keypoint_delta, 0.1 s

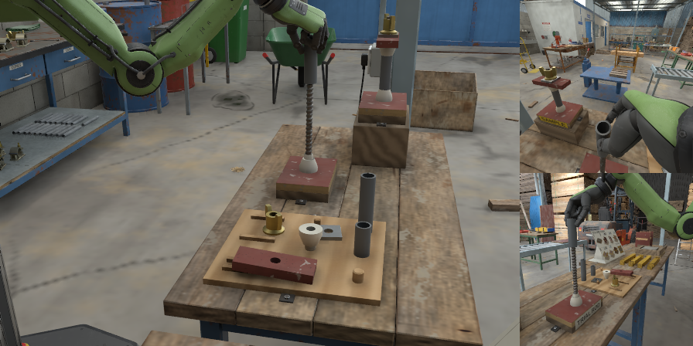R 108 213 1239, 14 86 49, 97 -1 -26, 12, tips 14 28 124, 16 65 125, 7 45 62, -10 43 56. Base. Camera 530, -1 38 93, 100 1 0

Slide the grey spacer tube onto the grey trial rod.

R500508500512500497489500503t502521493i503478492m500500500r500500500 B500500500
